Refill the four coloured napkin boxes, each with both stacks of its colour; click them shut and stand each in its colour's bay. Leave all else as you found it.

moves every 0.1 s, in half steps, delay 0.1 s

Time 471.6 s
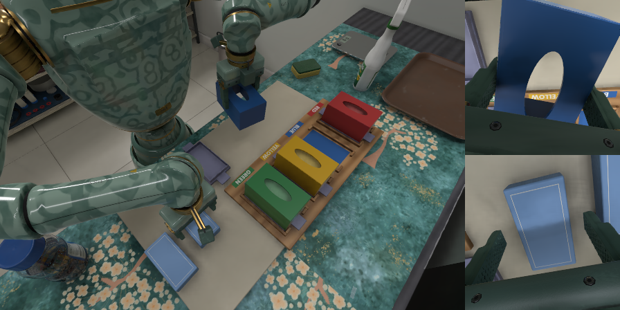C556 R475639295500600500430500429088e405572278 L503615374500600500587500550082e548568431

L500500502500502498500
hold
L500498500500500500500
hold
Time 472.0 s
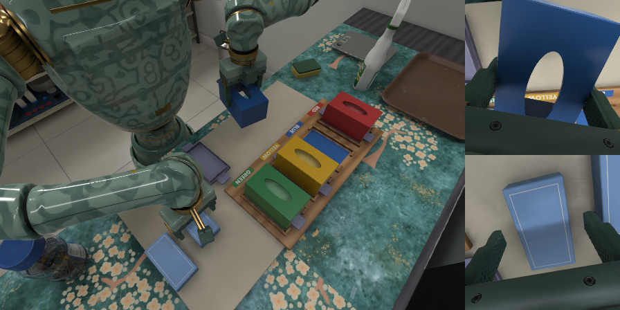C556 R475639295500600500430500429088e405572278 L504615375500600500588500548082e548568432

R498500502
R491510509
R485522517
R487530513
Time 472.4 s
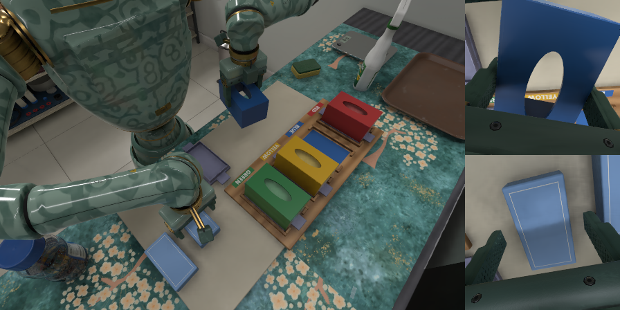C556 R475640296500600500430500429088e405573278 L504615375500600500587500549082e548568432

R494532506
R500520500
R500506500
hold
